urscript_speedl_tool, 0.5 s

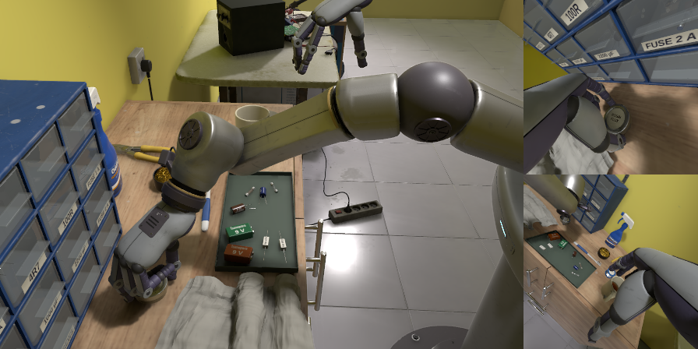R 140 326 840, 0 100 0, -98 0 -18, 106, tips 16 -12 136, 28 115 137, 6 116 138, -18 116 134. L -172 543 465, -2 100 -2, 70 3 71, 30, tips 16 -15 137, 26 -86 138, 5 -36 99, -11 -30 88. Camera 565, 0 58 82, 100 0 0

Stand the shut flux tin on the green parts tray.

speedl(in_tool([0.000, 0.000, 0.000, 0.00, 0.00, 0.00]), a=5) # right
rq_move(0) # right
set_thumb([0.000, 0.000, 0.000]) # right
set_index([0.000, 0.000, 0.000]) # right
set_middle([0.000, 0.000, 0.000]) # right
set_ring([0.000, 0.000, 0.000]) # right
speedl(in_tool([0.001, 0.001, -0.029, 0.00, 0.00, 0.00]), a=5) # left
rq_move(228) # left
set_thumb([0.001, -0.026, -0.002]) # left
set_index([-0.002, 0.025, -0.003]) # left
set_middle([0.000, 0.008, -0.017]) # left
set_ring([0.000, 0.006, -0.017]) # left
